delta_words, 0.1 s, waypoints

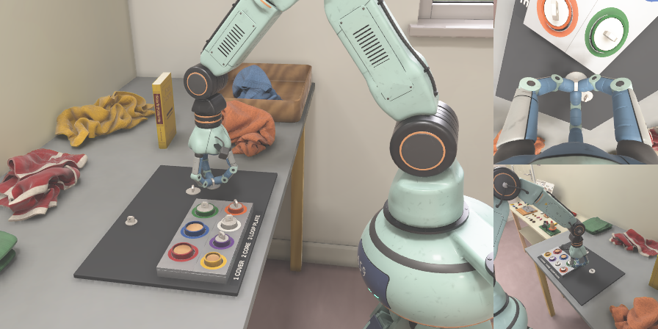R -97 572 1084, 0 100 0, -99 -1 11, 3, tips 0 -10 133, 9 6 133, -7 4 132. Base. Camera 633, -1 44 90, 100 3 0

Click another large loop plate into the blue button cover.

R left 7 up 9 near 44 tipaway 0 close 3t500507495i490493492m507496495 B501499500
